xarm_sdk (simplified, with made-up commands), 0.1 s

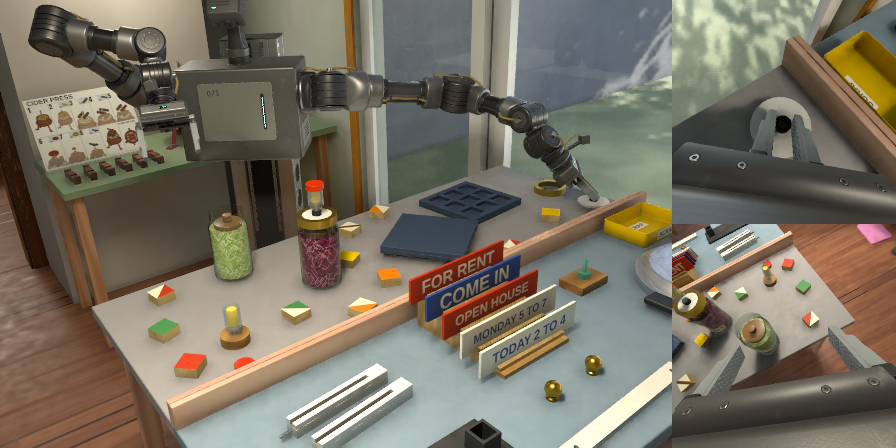R 488 -63 297, 64 30 -71, 42 -91 0, 110. L 158 989 40, 9 70 -71, 99 -12 0, 21. Base. Camera 1856 521 737, -90 -14 -41, -12 99 -6
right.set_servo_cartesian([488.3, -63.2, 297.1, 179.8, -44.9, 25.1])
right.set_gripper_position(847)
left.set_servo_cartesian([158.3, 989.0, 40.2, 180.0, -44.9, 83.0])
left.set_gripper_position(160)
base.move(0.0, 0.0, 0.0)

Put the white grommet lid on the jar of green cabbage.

right.set_servo_cartesian([488.3, -64.0, 297.1, 179.9, -44.9, 25.0])
left.set_servo_cartesian([175.2, 972.5, 70.5, 180.0, -44.9, 77.5])
left.set_gripper_position(8)
